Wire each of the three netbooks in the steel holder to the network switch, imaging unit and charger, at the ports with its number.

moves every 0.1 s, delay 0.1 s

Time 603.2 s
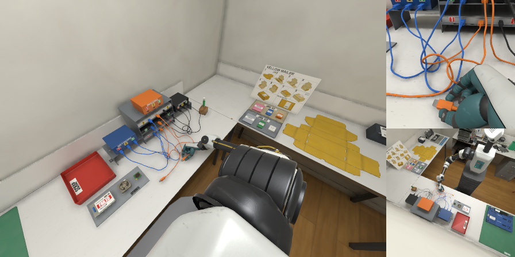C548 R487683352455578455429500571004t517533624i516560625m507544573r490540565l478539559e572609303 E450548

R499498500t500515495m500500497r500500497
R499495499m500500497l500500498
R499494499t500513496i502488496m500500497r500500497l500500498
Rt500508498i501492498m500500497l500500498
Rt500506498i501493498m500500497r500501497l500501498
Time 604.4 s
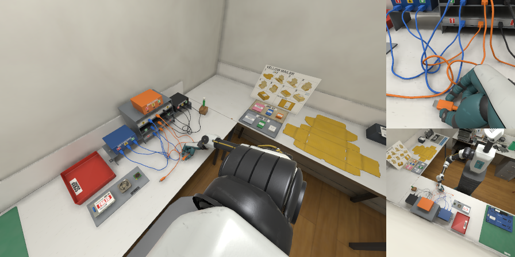C548 R487682352456578455429500571005t516533624i515561625m507545564r490542558l478541553e573608303 E450548

hold
R498492499500503499500t500509498i501492498m500500501
R497485500500507498500t501513496i502488496m499500500l500500499
R495475502500511498500m500500499r500501499
R492469503499514497500i502487496l500501499
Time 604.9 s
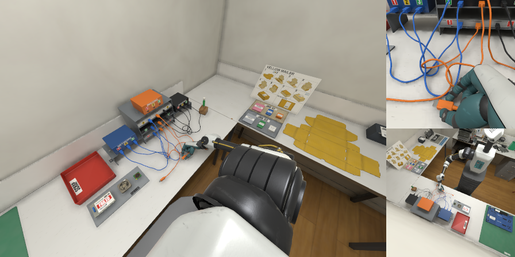C548 R486679352454578458434501575004t516534624i515561625m506545565r490542557l478541552e576605302 E450548

R490465505499515497500
R488465507499516498500t502515495i503485495m500500499
R487466510500517499500t502518494i503482493r500500499
R485466512500518499500t502520493i503480492
R484468513500518499500t503523491i504477490
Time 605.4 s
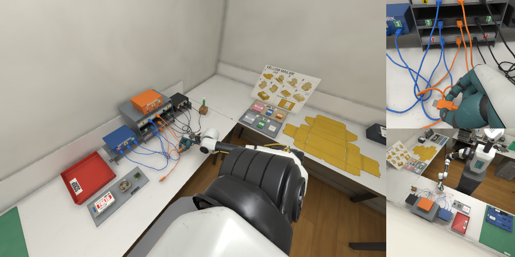C548 R482664356448580469454504588004t516534624i516560625m507545563r490543556l478542552e580603302 E450548

R484470514501517500500t502522492i504479491l500500499
R484472515501517500500t502519493i503481493
R485473517501517500500t501512496i502488496m500500499
R485474518501517501500
R485474518502517501500
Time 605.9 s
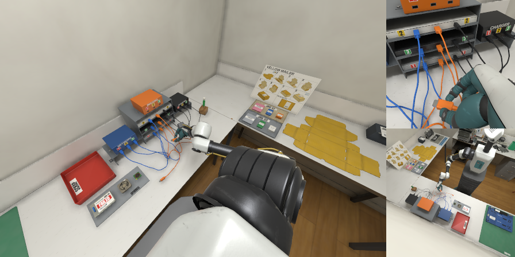C548 R474649365442580487482504598004t516534624i516560625m507545563r490543556l478542551e573610300 E450548

R484474518502517501500
R484475518502516501500t501514496i502487496l501500500
R483477518502516502500t502513496i502488496
R483478518502517502500
R482480518501517502500
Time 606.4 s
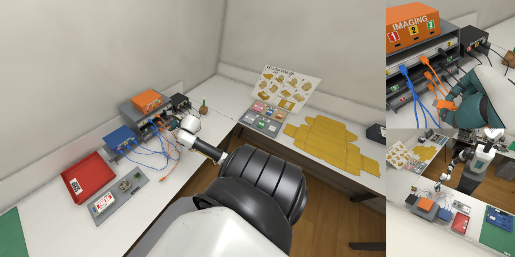C548 R467636375439579507512501599004t516534624i516561625m507545562r490543556l478542551e554623298 E450548

R482481519501517501500t501513496i502486495
R482484519501517501500t501516495i503483494
R482485519501517501500t501514496i502486495
R482488520500517501500t501512496i502488496
R482489520500517501500
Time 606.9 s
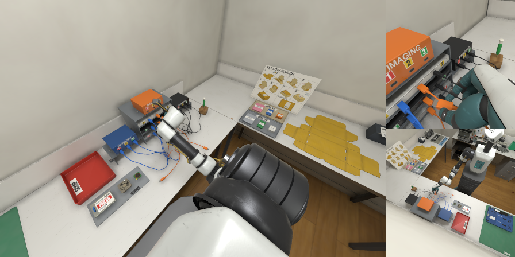C548 R459628386442577526541500591004t517534624i516560625m507545562r490543556l478542551e525629298 E450548

R482492520501517500500
R482494520501516500500
R484496517501514500500
R488497512500511500500
R492498508500508500500
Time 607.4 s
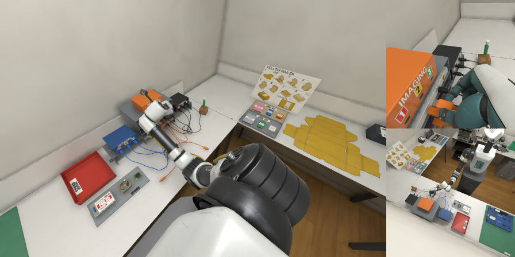C548 R450625397450576541564500577004t517534624i516560625m507545562r490543556l478542551e503624301 E450548

R495498505501506500500
hold
R499498499
hold
hold
hold
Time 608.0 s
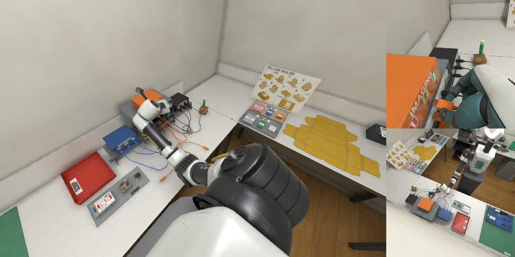C548 R448625400454576546571500571004t517534624i516560625m507545562r490543556l478542551e497621302 E450548

hold
R501498498
R502498498
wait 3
R498498500497498498500
R496498501495496497500
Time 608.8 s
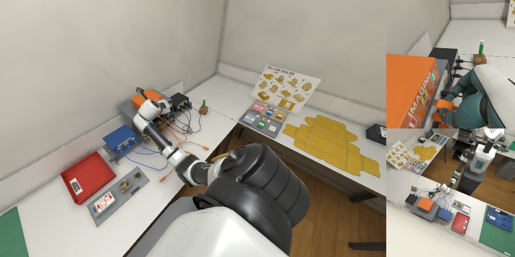C548 R448625400454576546571500571004t517534624i516560625m507545562r490543556l478542551e498621302 E450548

R495498502
R495498502499499499500
R496498502
R496498501
R497498501
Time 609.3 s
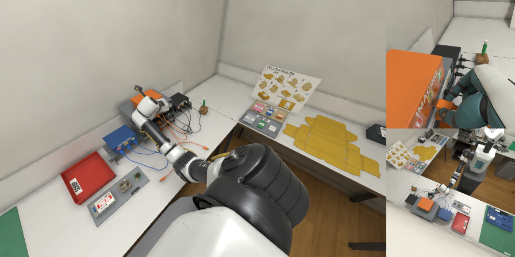C548 R446625402455580541568501573004t517534624i516560625m507545562r490543556l478542551e495619304 E450548

R497498501500501500500
Rt500513496i502486495
Rt502516495i503483494
Rt502519494i503481493
Rt503521492i504478491
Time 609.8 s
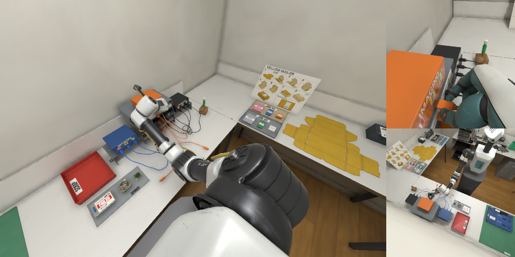C548 R445625402456580541569501572004t516534624i516560625m507545562r490543556l478542551e494618305 E450548

Rt503523491i504476490
Rt504526490i505474488
Rt504525490i503473487
hold
Rt505525490
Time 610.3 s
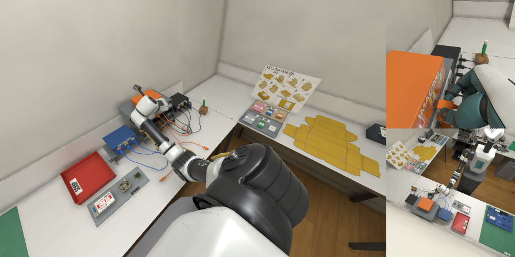C548 R445625402456580541569501572003t515535624i517560625m507545562r490543556l478542551e494618305 E450548

hold
hold
hold
hold
hold
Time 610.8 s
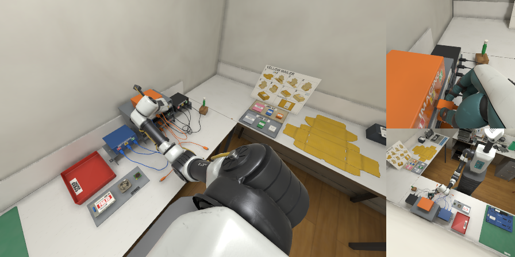C548 R445625402456580541569501572003t516534624i516560625m507545562r490543556l478542551e494618305 E450548

hold
hold
hold
hold
hold
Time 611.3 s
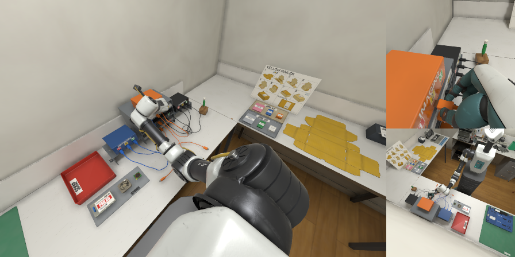C548 R445625402456580541569501572003t516534624i516560625m507545562r490543556l478542551e494618305 E450548

R497499499501503501500t507535482i507465480m500500501
R495499499502507502500t507538480i508463478
R493499499502508502500i508462478
R493499500502507502500
hold
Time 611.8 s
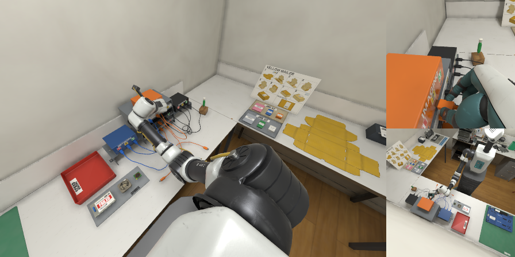C548 R444625402458578546575501566002t516535624i516560625m507545563r490543556l478542551e491618305 E450548

R495500501501502501500
Ri509461477
hold
hold
hold
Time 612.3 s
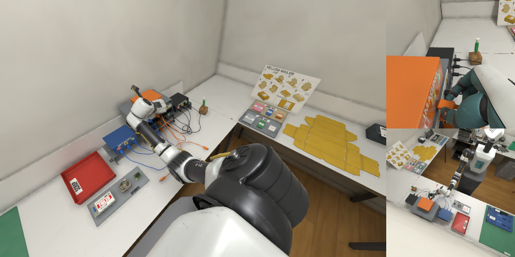C548 R444625402459577549577501564002t515536624i515561625m507545563r490543556l478542551e490617304 E450548

hold
hold
hold
R495500503501500501500t509540477i510458474
R494500504502501502500i510458473
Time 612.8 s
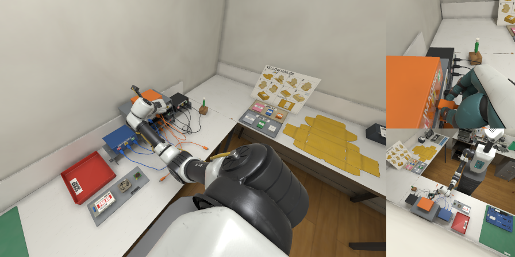C548 R444625402459577549577501563002t515536624i515561625m507545563r490543556l478542551e490617304 E450548

R493500504502502502500
R492501504502503502500
hold
R493501504t511538478i511456472
hold
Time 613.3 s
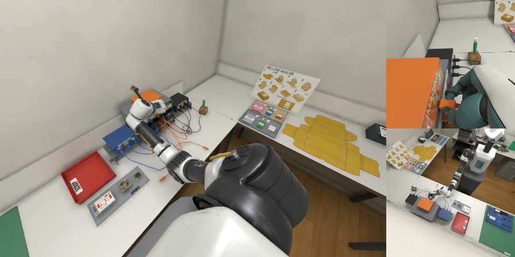C548 R443625403460575552580501560001t514538623i515562625m507545563r490543556l478542551e489617304 E450548

hold
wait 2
R493500504501501501500
R492500505502502502500
R491500505503502502500t508539477i510456474
R490501506
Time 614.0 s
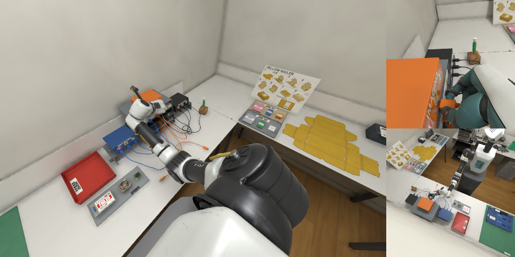C548 R443625404460574553581501559001t513538623i515563625m507545563r490543556l478542551e488617304 E450548

R490501506502501502500
R491501506
R492501505t512533480i511451472
Rt513531482
Rt513529483i511449470
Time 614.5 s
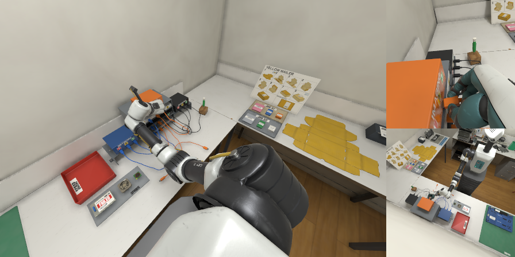C548 R441625405460572556582501557000t507546619i515569626m507545563r490543556l478542551e487616304 E450548

hold
hold
Rt515528484
hold
hold
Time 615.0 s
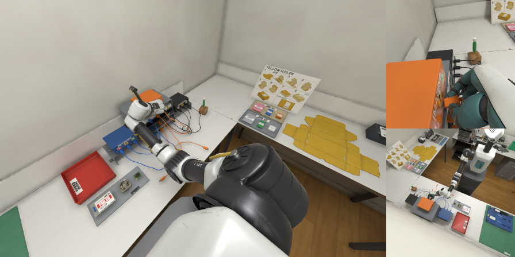C548 R441625405460572556582501557000t506547619i515569626m507545563r490543556l478542551e487616304 E450548

hold
hold
hold
hold
hold
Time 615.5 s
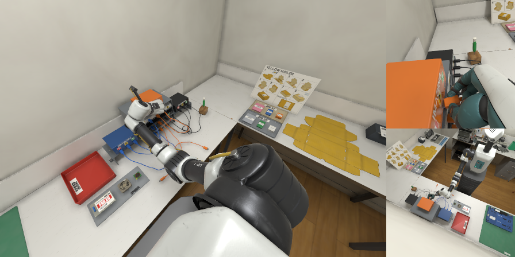C548 R441625405460572556582501557000t506547619i515569626m507545563r490543556l478542551e487616304 E450548

Rt516527484
hold
hold
hold
hold
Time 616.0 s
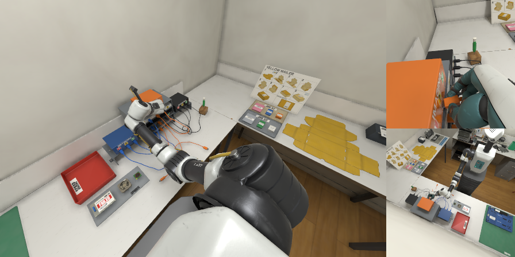C548 R441625405460572556582501557000t507547619i515569626m507545563r490543556l478542551e487616304 E450548

hold
hold
hold
Rt517527485i511448471
R494501502501500500500
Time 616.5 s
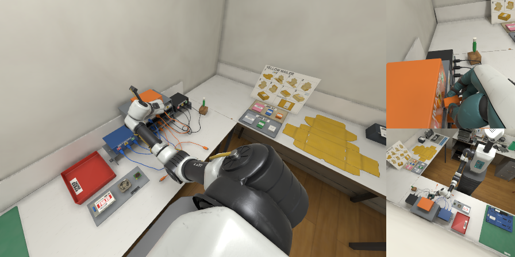C548 R441625405460572556582501557000t507547619i515569626m507545563r490543556l478542551e487616304 E450548

R493501500500502500500
R493501499500503500500
R493500498500503501500
R493500498501502501500
hold
